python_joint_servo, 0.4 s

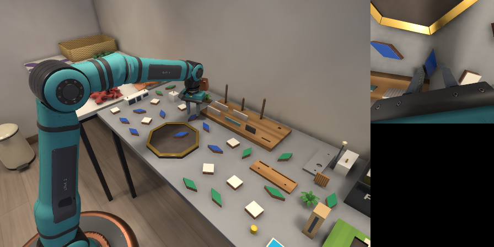R joints -28 16 94 0 70 -18, 716 343 35, 0 0 -100, -71 70 0, 39. Base. Camera 387 -508 637, 25 77 -59, 94 -35 -5
arm.servo_j([-0.484, 0.272, 1.635, -0.005, 1.229, -0.306])
arm.gripper.move(0.039)
base.move(0.000, 0.000, 0.000)

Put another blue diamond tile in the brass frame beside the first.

arm.servo_j([-0.481, 0.278, 1.650, -0.004, 1.209, -0.308])
